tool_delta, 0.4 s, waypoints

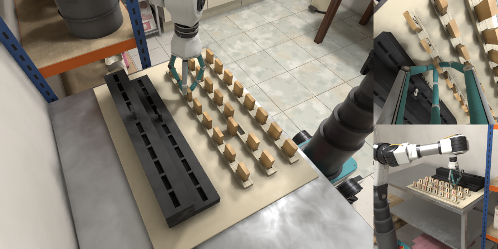R -30 570 542, -6 100 -3, 83 3 -56, 6, tips 0 -6 199, 15 9 200, -5 2 199. Base. Camera 1457, -4 81 58, 100 5 0

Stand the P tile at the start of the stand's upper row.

R469513435500500500497t500512494i481489492m516492492 B500500500
